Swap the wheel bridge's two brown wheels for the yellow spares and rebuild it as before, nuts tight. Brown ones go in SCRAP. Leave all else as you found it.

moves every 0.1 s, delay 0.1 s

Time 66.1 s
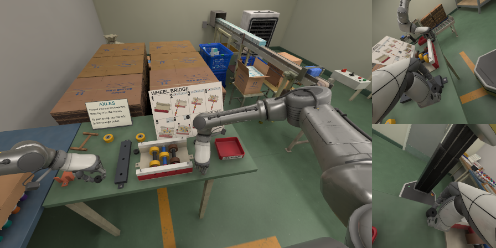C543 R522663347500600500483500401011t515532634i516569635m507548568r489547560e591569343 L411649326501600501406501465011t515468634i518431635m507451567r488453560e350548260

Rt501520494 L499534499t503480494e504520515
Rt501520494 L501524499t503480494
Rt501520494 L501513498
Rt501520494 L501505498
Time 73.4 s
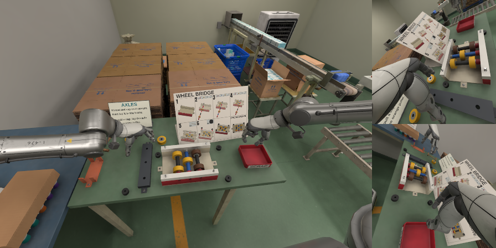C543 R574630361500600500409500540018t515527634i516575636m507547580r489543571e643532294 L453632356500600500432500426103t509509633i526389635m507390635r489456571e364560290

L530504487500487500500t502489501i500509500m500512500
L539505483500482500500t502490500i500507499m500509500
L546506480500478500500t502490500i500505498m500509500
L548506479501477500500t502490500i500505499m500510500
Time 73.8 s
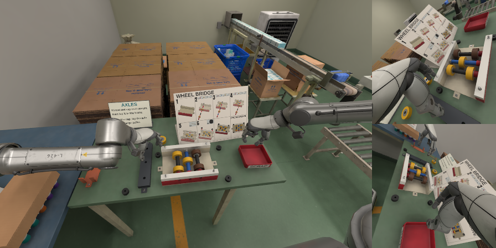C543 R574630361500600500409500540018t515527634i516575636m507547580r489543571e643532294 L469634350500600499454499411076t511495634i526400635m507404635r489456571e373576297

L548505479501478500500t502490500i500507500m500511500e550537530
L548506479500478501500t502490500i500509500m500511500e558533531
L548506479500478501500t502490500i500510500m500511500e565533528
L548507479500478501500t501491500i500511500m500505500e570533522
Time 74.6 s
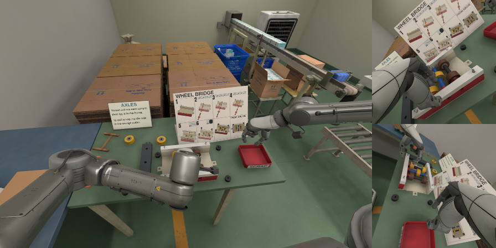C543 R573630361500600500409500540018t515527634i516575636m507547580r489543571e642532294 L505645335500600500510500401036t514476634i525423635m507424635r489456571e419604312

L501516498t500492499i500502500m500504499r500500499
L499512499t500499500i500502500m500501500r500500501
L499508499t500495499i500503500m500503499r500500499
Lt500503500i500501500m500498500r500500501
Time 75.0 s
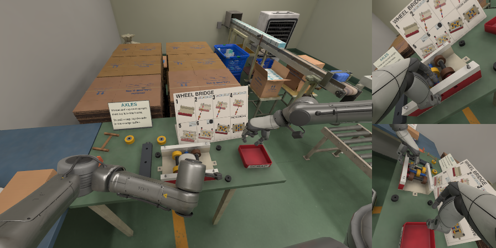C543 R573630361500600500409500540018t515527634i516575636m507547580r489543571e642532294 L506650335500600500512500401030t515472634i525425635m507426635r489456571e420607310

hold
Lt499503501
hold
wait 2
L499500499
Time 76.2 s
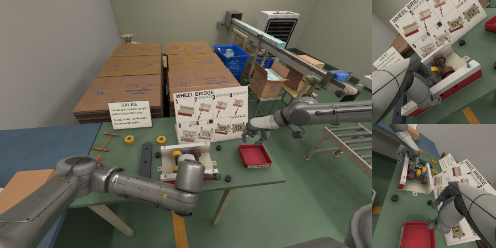C543 R573630361500600500409500540018t515527634i516575636m507547580r489543571e642532294 L505651335500600500512500401033t515474634i525425635m507425635r489456572e419607310

Lt501495500i500504500m500504500
Lt501496500i500504500m500504500
Lt501496500i500504500m500504500
Li500504500m500504500
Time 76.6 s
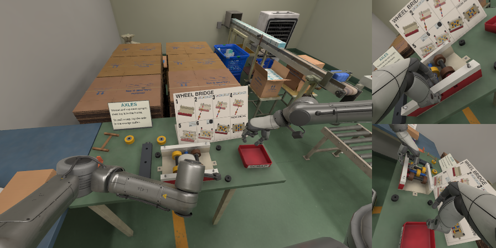C543 R573630361500600500409500540018t515527634i516575636m507547580r489543571e642532294 L505651335500600500512500401021t515468634i525431635m507430635r489456572e419607310

Lt501496500i500504500m500504500
Lt500501500i500505500m500504500
Lt500496499i500502499m500501499r500500499
Lt501485496i499506498m500505498r500500497
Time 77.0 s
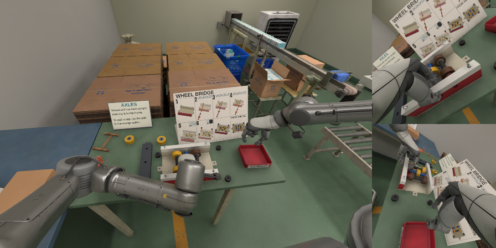C543 R573630361500600500409500540018t515527634i516575636m507547580r489543571e642532294 L505651335500600500512500401018t515468634i526434636m507433635r489456572e419607310

Lt503474491i498509497m499509496
Lt503472489i498512496m499512495r500500497
L499495499t503472489i498514495m499513494r500500497
L499487499t503473490r500500497
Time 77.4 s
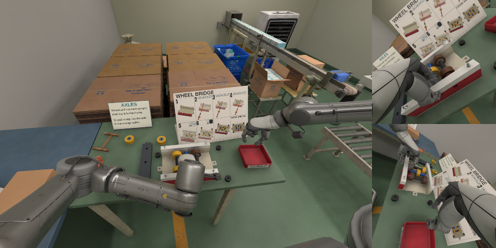C543 R573630361500600500409500540018t515527634i516575636m507547580r489543571e642532294 L505650335500600500512500401015t516465634i526433635m507433635r489456568e419607310

L499480499t503474490r500500497e502490507
L500477499t503473490r500499497
L496477500500502500500t502473490r500499497
L488477503500506500500t502473490r500499497
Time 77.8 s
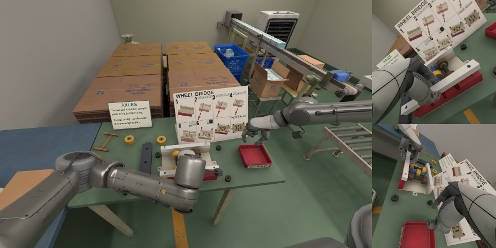C543 R573630361500600500409500540018t515527634i516575636m507547580r489543571e642532294 L505641335500600500511500401015t516465634i526433635m507433635r489456564e419603312

L475482507500511500500t502473490r500499497
L461490512500517500500t502473490e444474493
L452497514499521500500t502473490r500499499e431471483
L449499515499523500500t502473490r500499499e431467476
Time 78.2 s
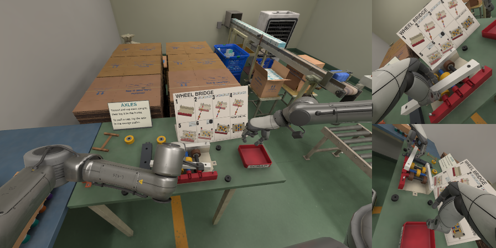C543 R573629361500600500409500540018t515527634i516575636m507547580r489543571e642532294 L490637340500600500487500401015t516465634i526433635m507433635r489454561e398593309

L449499516500523499500t502473490e435466470
L449499516500523499500t502473489e442466467
L449500516500523500500t502473489e450464467
L449500516500523500500t502473489e459460470
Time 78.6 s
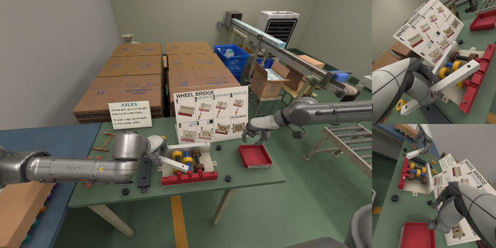C543 R574629361500600500409500540018t515527634i516575636m507547580r489543571e643532294 L469637347499600500454499411015t516465634i526433635m507433635r489454560e373578296

L449499516500523499500t502474490e467456474
L449499515500523499500t502474490
L450499515500522499500t502474490
L452499515500521499500t502474490
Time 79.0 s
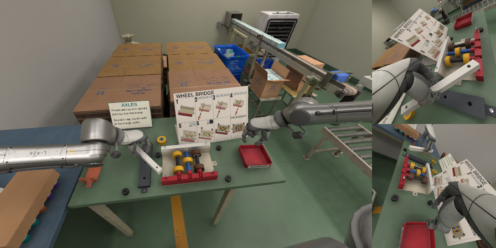C543 R574630361500600500409500540018t515527634i516575636m507547580r489543571e643533294 L448637354500600500426500433015t516465634i526433635m507433635r489454560e362558287

Re499501502 L455499515500520500500t502474490e503453505
L457499515500518501500t502474490e504476505
L459500514500517501500t502474490e501501502
L459506512499519500500t502474490
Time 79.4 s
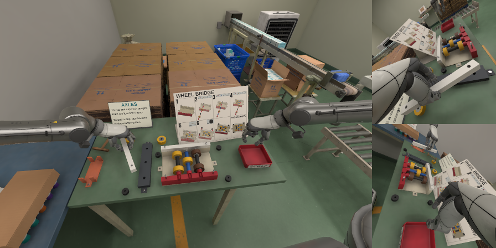C543 R574630361500600500409500540018t515527634i516575636m507547580r489543571e642532294 L428638361500600500410500456015t516465634i526433635m507433635r489454560e361547286

L457514512499521500500t502474490
L465526510499517500500t502474490
L478539506500511500500t502474490i497515495
L489543501500506501500t502474490e512531513
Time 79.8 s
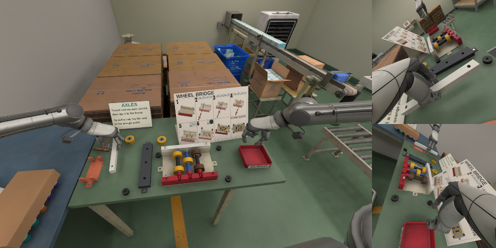C543 R574630361500600500409500540018t515527634i516575636m507547580r489543571e643532294 L414649366501600500402501479015t516465634i526433635m507433635r489454560e364561289

L497539498t502474490e511524511
L500529498t501474490m500513495
L500519498t501474490
L500509499t501474490
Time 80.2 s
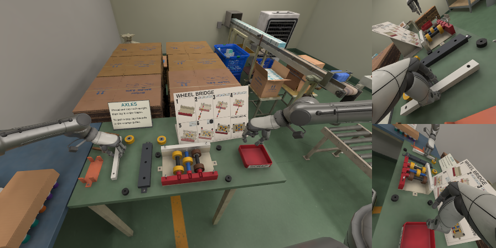C543 R574629361500600500409500540018t515527634i516575636m507547580r489543571e643532293 L413662366500600500402500481015t516465634i525433635m508433635r489454560e367568291

Lt501474489
Lt501473489
Lt501473489
Lt501475490i498513495m498512495
Lt500487496i499507498m499506498
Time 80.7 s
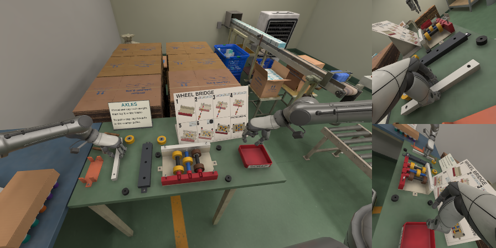C543 R574629361500600500409500540018t515527634i516575636m507547580r489543571e643532294 L413662366500600500402500481015t516465634i525434635m508434635r489454560e367569292

L499501499t500501500i500500501m501500500
Li500499500m501499500
hold
Lt500499500i500499500m500499500
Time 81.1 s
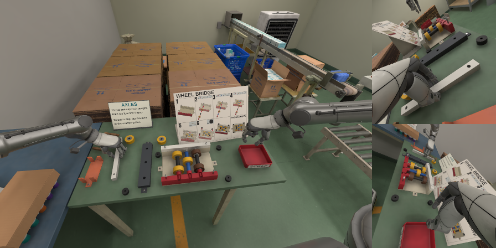C543 R574629361500600500409500540018t515527634i516575636m507547580r489543571e643532294 L413663366500600500402500481018t516467634i525433636m508433635r489454560e367569292

Lt500501500i500498500m500498500
L500490498t499504500i500494500m500494500r500501501
L501474498500499500500t499508500i500492500m500491500r500502505
L507461500500497500500t499506500i500494500m499494500r500501506e495474499
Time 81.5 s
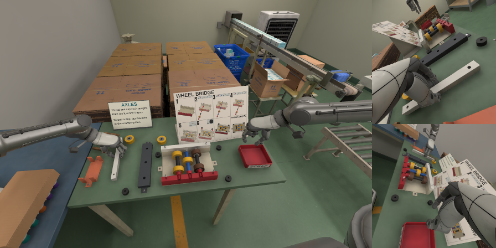C543 R574629361500600500409500540018t515527634i516575636m507547580r489543571e643532293 L414658366500600500402500480028t515471634i525427636m508426635r489455562e366566290

L514455500500493500500r500501506
L526459501500487500500r500501506
L537469502500482500500r500501505
L542481503500480500500e510472514
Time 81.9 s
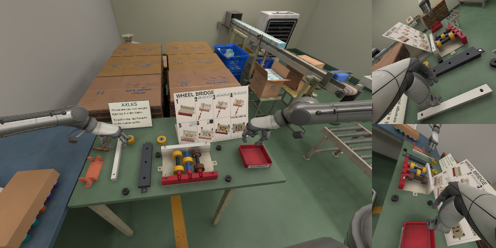C543 R574629361500600500409500540018t515527634i516575636m507547580r489543571e643532294 L424641367499600500407499462034t514475634i525424636m507424635r489456570e364552290

L542492503500479500500
L543497502500480499500e512497515
Re499503502 L546500500500480499500e506528508
L547500501501478499500
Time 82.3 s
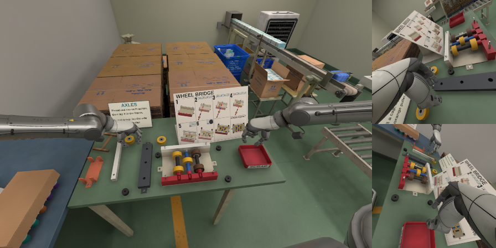C543 R574630361500600500409500540018t515527634i516575636m507547580r489543571e642532294 L443639368499600498423498436035t514475634i525424636m507424635r489456571e368551296

L548500502502476500500
L550500503502475500500
L551500504501474499500
L551500505501474500500e540535527
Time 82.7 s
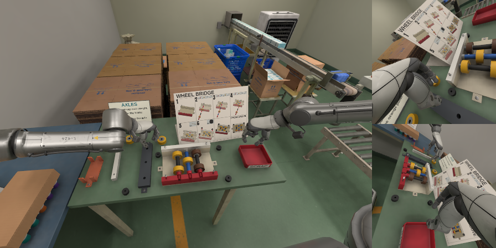C543 R574629361500600500409500540018t515527634i516575636m507547580r489543571e643532294 L465639370500600499451499413035t514475634i525424636m507424635r489456571e378570303

L551501504501474500500e548529530
L551500503501474500500
L551500503501475501500
L550501503501475501500
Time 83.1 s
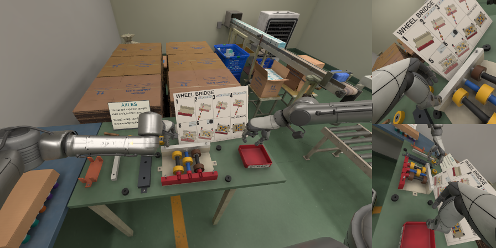C543 R574629361500600500409500540018t515527634i516575636m507547580r489543571e642532294 L487639371501600499487499401035t514475634i525424636m507424635r489456571e400581315

L542510502500479501500e558519517
L530520501500485501500e546518509
L515522500501491500500e527516502
L504517499501497500500
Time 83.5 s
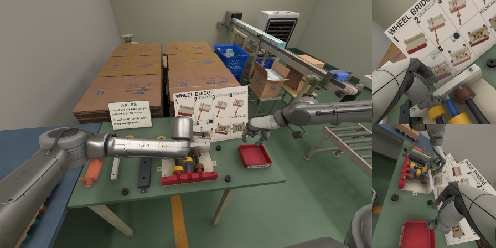C543 R573630361500600500409500540018t515527634i516575636m507547580r489543571e642532293 L501646373500600500511500401035t514475634i525424636m507424635r489456571e418588319

L499513498
L498511498
L499506499
hold
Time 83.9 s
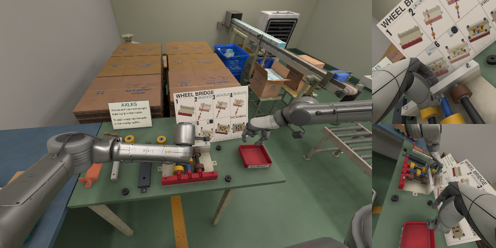C543 R573629361500600500409500540018t515527634i516575636m507547580r489543571e642532294 L501651373500600500511500401035t514475634i525424636m507424635r489456571e419591319

hold
hold
Lt500498500i501502500m500501500
Lt501495500i501506500m500505500
Lt501495500
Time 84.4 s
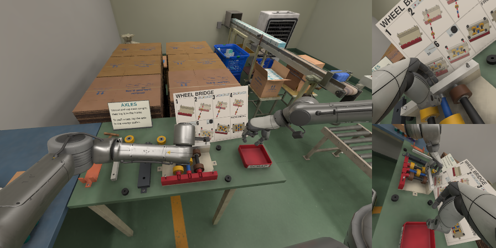C543 R573629361500600500409500540018t515527634i516575636m507547580r489543571e642532294 L501651373500600500511500401030t515473634i526426636m507426635r489456571e419591318

Lt501495500i500506500m500505500
Lt501496500i500506500m500505500
Lt501496500i500506500m500505500
Lt501496500m500505500
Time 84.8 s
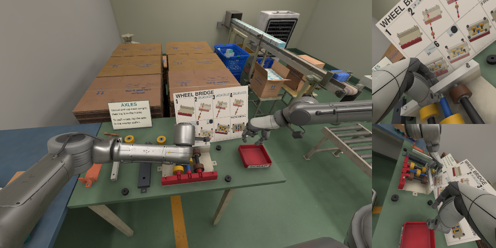C543 R573629361500600500409500540018t515527634i516575636m507547580r489543571e642532294 L501651373500600500511500401019t516468634i526433636m507432635r489456571e419591318

Lt500501500i499501499m500505500
Lt501494498i499505498m500502499
Lt502483495i498510497m500506497r500500498
Lt503473490i498515495m499510494r500500497
Lt503471489i497516495m499512494r500500497
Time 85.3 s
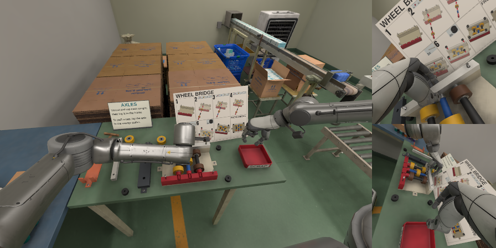C543 R573629361500600500409500540018t515527634i516575636m507547580r489543571e642532293 L501651373500600500511500401016t516466634i526435636m507434635r489456569e419591318

L499498498t503472489r500500497
L499490499t503472489i497516494r500500497
L500482499t503473490r500500497
L500477499t502473490r500499497
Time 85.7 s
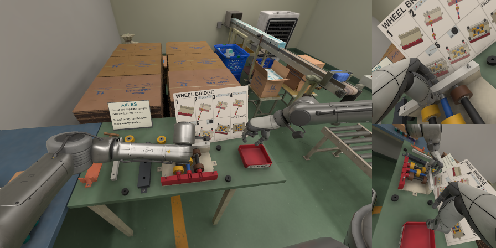C543 R573629361500600500409500540018t515527634i516575636m507547580r489543571e642532293 L501647372500600500511500401015t516466634i526435636m506434635r489456565e419589319

L498476498t502472489r500499497
L491477497500505500500t502472489r500499497e487483503
L483478496500512500500t502472489
L471486495499521500500t502472489r500499498
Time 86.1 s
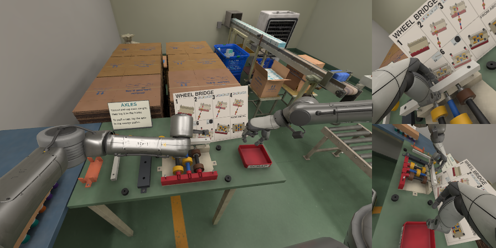C543 R573629361500600500409500540018t515527634i516575636m507547580r489543571e642532293 L498638372500600500502500400015t516466634i526435636m506434635r489455562e412583320

L462494493499528500500t502472489
L458498492500530499500t502472489r500498499
L457499491500531499500t502472489e448477476
L458499492500531500500t502472489e455472477
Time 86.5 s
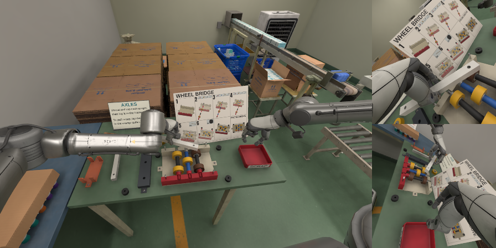C543 R574629361500600500409500540018t515527634i516575636m507547580r489543571e643532294 L481636369500600500460500409015t516466634i526435636m506434635r489453560e389575311

L458499492499531500500t502472489e462466479
L458500492499531499500t502472489e469460482
L458500492499531499500t502472489e478453487
L460499493499528499500t502472489e488448493
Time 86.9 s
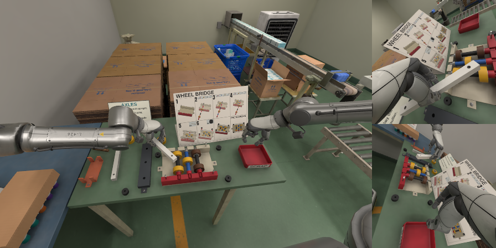C543 R574630361500600500409500540018t515527634i516575636m507547580r489543571e643532294 L464637366499600499422499437015t516466634i526435636m506434635r489453560e375559303

L463498494500525499500t502472489e498452498
L464499495500525500500t502472489e496475495
L464500495500526501500t502472489e491508491
L462503492499528500500t502473489e490523490
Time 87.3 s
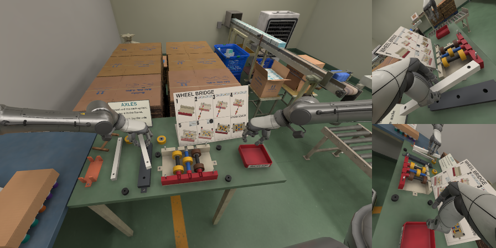C543 R574629361500600500409500540018t515527634i516575636m507547580r489543571e642532293 L448637364499600501404499471015t516466634i526435636m506434635r489453560e371548299

L459510491499530500500t502473489
L463519492499529500500t502473489
L473533494499521500500t501473490
L483543496499513500500t501473490e511532508
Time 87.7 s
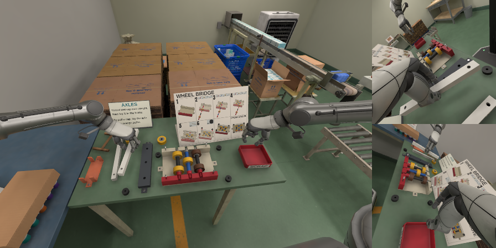C543 R574630361500600500409500540018t515527634i516575636m507547580r489543571e643532294 L433646361500600500400500510015t516466634i526435636m506434635r489453560e370561297

L492543497499506500500t501473490e512528508
L498535498t501473490e510523505
L500523498t501473490e508517504
L500513498t501472490e505510502
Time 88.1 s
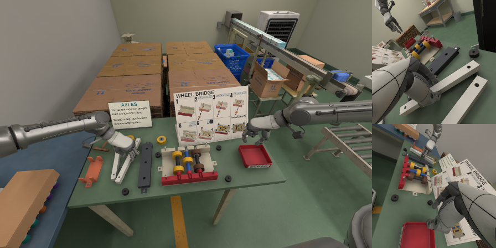C543 R574630361500600500409500540018t515527634i516575636m507547580r489543571e643532293 L431662361501600499401501515015t516466634i526435636m506435635r489453560e374570298

L499505499t501472490e504504503
Lt501472489
Lt501472489
Lt501472489
Lt500481494i498510497m500508497
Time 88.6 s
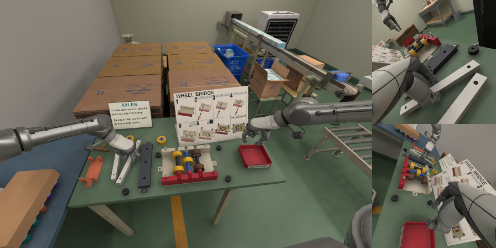C543 R574630361500600500409500540018t515527634i516575636m507547580r489543571e643532294 L431663361500600499401500515015t516466634i526435636m507434635r489453560e374571299

L500500498t500496499i500502499m500502499
L500501498t500501500i500499500m500499500
hold
Li500499500m500499500
Lt500501500i500499500m500499500
L499495499t500503500i500496500m500496500
L499479499t499507500i500490500m500491500r500502504
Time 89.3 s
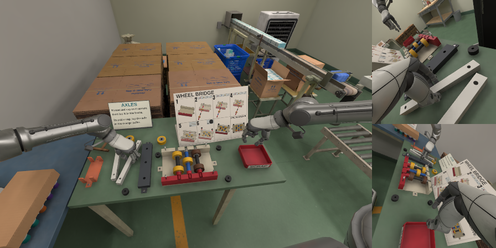C543 R574630361500600500409500540018t515527634i516575636m507547580r489543571e643532294 L431663361500600499401500515020t515469634i526433636m507432635r489453560e374571299

L501463499501501501500i499491500r500503507
L508453499503504502500t499503500i499495500m500496501r500503507e496471502
L519454500506508505500r500501506
L536466501511513510500
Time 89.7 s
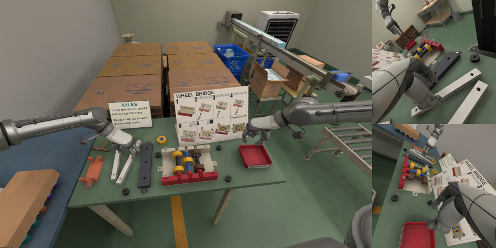C543 R574629361500600500409500540018t515527634i516575636m507547580r489543571e643532294 L434647361498600503402497519035t514475634i525424636m507424635r489456567e372559299

L550479501516516514500i500501500r500500503
L556485500518515516500e530478529
L557488498518511516500e537479531
L557491497518507516500e540487530
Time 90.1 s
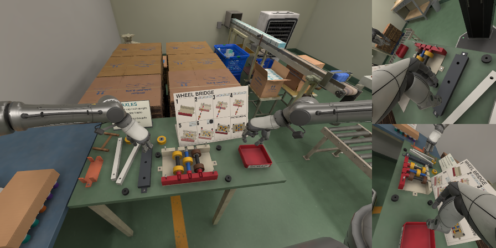C543 R574630361500600500409500540018t515527634i516575636m507547580r489543571e642532294 L454638363479594528411470535034t514475634i525424636m507424636r489456571e383549310

L557493496518503515500e547498531
L557495496518499514500
L557498497516495513500
L558503496513491513500
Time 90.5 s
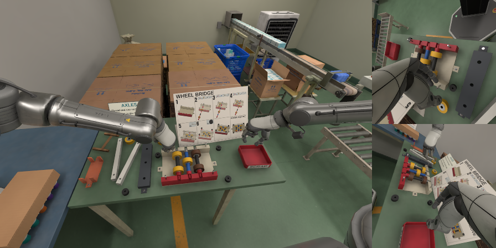C543 R574630361500600500409500540018t515527634i516575636m507547580r489543571e642533294 L479636363460576551422442526034t514475634i525425636m507424636r489456571e407550323

L558504497510489511500
L558507496506486510500
L556509495502483508500
L555511495497480505500
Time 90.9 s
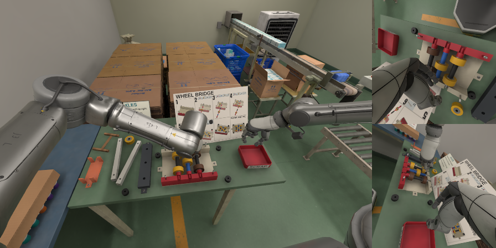C543 R573630361500600500409500540018t515527634i516575636m507547580r489543571e642532294 L503638361439562549431428504034t514475634i525425636m507424636r489456571e441556330

L554514495492478502500
L550518495487478500500
L537520494485481498500
L509522494490489497500
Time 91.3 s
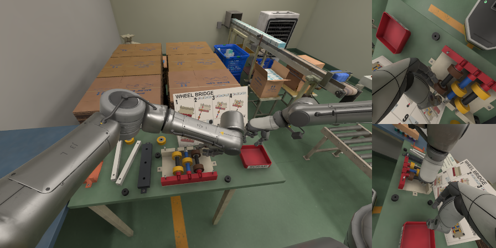C543 R573630361500600500409500540018t515527634i516575636m507547580r489543571e642532294 L525645359425564518435425493034t514475634i525425636m507424636r489456571e469566324

L487520495e494511501
L485510497e491503503
hold
L499499499
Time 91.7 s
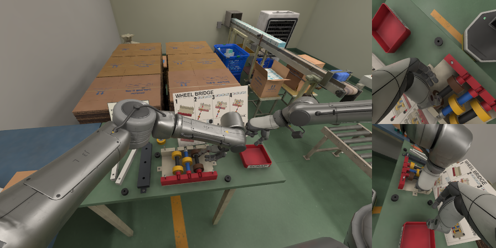C543 R573629361500600500409500540018t515527634i516575636m507547580r489543571e642532293 L523650357425566510433426493034t514475634i525425636m507424636r489456571e466568325

hold
hold
L492506498t500499500i500502500m500502500
L484512497t501495500i500504500m500504500
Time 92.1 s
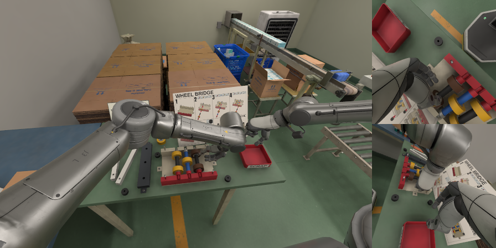C543 R573630361500600500409500540018t515527634i516575636m507547580r489543571e641532294 L523651357426566510433426493034t514475634i525425636m507424636r489456571e465569325

L484511497t500495499i500504499m500503499
L489508498t500499500
L492507497t500499500i500502500m500502500
L492506497t500493499i500504500m500504499r500500499
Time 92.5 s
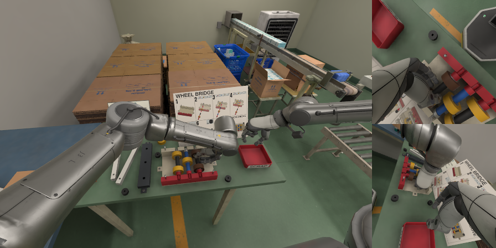C543 R573629361500600500409500540018t515527634i516575636m507547580r489543571e642532294 L518656356426566510433426493026t515471634i525429635m507428635r489456571e461571326

Lt500499500i500500501m500501500r500501500
L497500499i500498500m500499500r500500501
Li500498500r500500501
hold
